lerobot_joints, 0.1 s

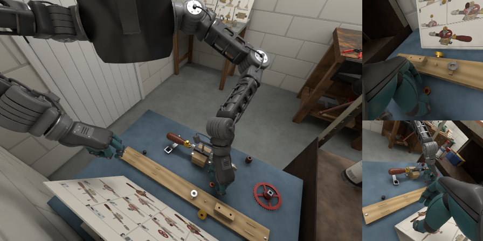R joints 122 46 -134 109 -45 35 132, 486 -125 193, 0 0 -100, 18 98 0, 42, tips 15 18 124, 23 76 125, 6 76 125, -10 40 66. L joints 52 50 -74 99 33 -55 69, 584 208 12, 1 -14 -99, -100 -9 0, 15, tips 17 -26 106, 17 -68 108, 6 -43 74, -10 -40 66. Torso joints 421. Base. Camera 785 28 614, -66 16 -73, 23 97 1
{"right_j1.pos": 122.4, "right_j2.pos": 45.5, "right_j3.pos": -133.9, "right_j4.pos": 109.2, "right_j5.pos": -44.8, "right_j6.pos": 35.4, "right_j7.pos": 132.2, "right_grip.pos": 44, "right_thumb_x.pos": 15.4, "right_thumb_y.pos": 18.2, "right_thumb_z.pos": 124.3, "right_index_x.pos": 23.5, "right_index_y.pos": 75.6, "right_index_z.pos": 125.4, "right_middle_x.pos": 5.9, "right_middle_y.pos": 75.6, "right_middle_z.pos": 125.3, "right_ring_x.pos": -10.1, "right_ring_y.pos": 40.4, "right_ring_z.pos": 65.6, "left_j1.pos": 51.9, "left_j2.pos": 50.1, "left_j3.pos": -74.4, "left_j4.pos": 99.5, "left_j5.pos": 33.0, "left_j6.pos": -54.7, "left_j7.pos": 68.8, "left_grip.pos": 16, "left_thumb_x.pos": 16.9, "left_thumb_y.pos": -25.7, "left_thumb_z.pos": 106.2, "left_index_x.pos": 17.4, "left_index_y.pos": -68.1, "left_index_z.pos": 108.0, "left_middle_x.pos": 6.1, "left_middle_y.pos": -43.3, "left_middle_z.pos": 74.4, "left_ring_x.pos": -10.0, "left_ring_y.pos": -40.2, "left_ring_z.pos": 66.3, "t1.pos": 420.5, "forward.pos": 0.0, "left.pos": 0.0, "turn_left.pos": 0.0}

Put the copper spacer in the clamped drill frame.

{"right_j1.pos": 122.4, "right_j2.pos": 45.6, "right_j3.pos": -133.9, "right_j4.pos": 109.2, "right_j5.pos": -44.7, "right_j6.pos": 35.4, "right_j7.pos": 132.2, "right_grip.pos": 44, "right_thumb_x.pos": 15.3, "right_thumb_y.pos": 18.4, "right_thumb_z.pos": 124.3, "right_index_x.pos": 23.5, "right_index_y.pos": 75.5, "right_index_z.pos": 125.4, "right_middle_x.pos": 5.9, "right_middle_y.pos": 75.6, "right_middle_z.pos": 125.3, "right_ring_x.pos": -10.1, "right_ring_y.pos": 41.0, "right_ring_z.pos": 65.3, "left_j1.pos": 51.7, "left_j2.pos": 49.9, "left_j3.pos": -74.5, "left_j4.pos": 99.2, "left_j5.pos": 32.6, "left_j6.pos": -54.6, "left_j7.pos": 69.2, "left_grip.pos": 16, "left_thumb_x.pos": 16.8, "left_thumb_y.pos": -25.9, "left_thumb_z.pos": 106.1, "left_index_x.pos": 17.2, "left_index_y.pos": -68.3, "left_index_z.pos": 107.6, "left_middle_x.pos": 6.1, "left_middle_y.pos": -43.3, "left_middle_z.pos": 74.0, "left_ring_x.pos": -10.0, "left_ring_y.pos": -40.2, "left_ring_z.pos": 66.0, "t1.pos": 420.5, "forward.pos": 0.0, "left.pos": 0.0, "turn_left.pos": 0.0}
